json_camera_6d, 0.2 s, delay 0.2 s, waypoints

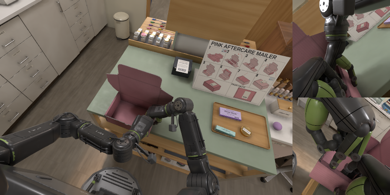R 32 132 743, -9 61 79, -95 -29 12, 5, tips 14 37 124, 21 57 125, 4 57 124, -13 58 121, -27 56 109. L 13 139 679, 15 24 96, -48 87 -14, 0, tips 21 -44 80, 17 -49 125, 6 -43 75, -10 -41 66, -22 -39 60. Base. Camera 1580, 5 -55 -83
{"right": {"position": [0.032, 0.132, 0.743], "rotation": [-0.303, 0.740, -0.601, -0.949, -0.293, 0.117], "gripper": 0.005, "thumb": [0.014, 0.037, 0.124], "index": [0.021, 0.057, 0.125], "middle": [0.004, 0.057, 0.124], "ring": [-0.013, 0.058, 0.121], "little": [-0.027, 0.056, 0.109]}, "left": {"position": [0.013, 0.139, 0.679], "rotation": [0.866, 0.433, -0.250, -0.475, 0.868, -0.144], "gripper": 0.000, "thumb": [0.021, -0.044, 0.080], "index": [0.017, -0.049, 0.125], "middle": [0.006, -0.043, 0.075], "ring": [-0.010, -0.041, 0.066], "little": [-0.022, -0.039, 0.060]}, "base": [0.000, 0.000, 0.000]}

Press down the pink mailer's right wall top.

{"right": {"position": [0.031, 0.135, 0.744], "rotation": [-0.301, 0.736, -0.606, -0.950, -0.290, 0.120], "gripper": 0.000, "thumb": [0.014, 0.042, 0.123], "index": [0.021, 0.054, 0.124], "middle": [0.004, 0.055, 0.123], "ring": [-0.012, 0.057, 0.120], "little": [-0.027, 0.057, 0.109]}, "left": {"position": [0.010, 0.147, 0.695], "rotation": [0.867, 0.438, -0.236, -0.480, 0.862, -0.165], "gripper": 0.000, "thumb": [0.021, -0.044, 0.080], "index": [0.017, -0.047, 0.124], "middle": [0.006, -0.043, 0.076], "ring": [-0.010, -0.041, 0.066], "little": [-0.022, -0.039, 0.060]}, "base": [0.000, 0.000, -0.001]}
